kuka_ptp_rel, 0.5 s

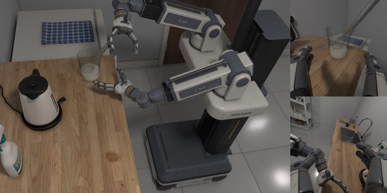R joints -1 108 69 68 -92 -2, 534 66 346, 7 93 -37, 94 6 33, 89, tips 0 -54 146, 12 53 147, -12 53 147. L joints 0 68 12 97 -55 -22, 592 -29 96, 57 -81 -12, -82 -58 0, 126, tips 0 75 145, 12 -74 146, -12 -74 147. Torso joints 686. Camera 698 953 1113, -20 -62 -76, -97 20 9

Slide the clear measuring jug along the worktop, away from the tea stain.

END
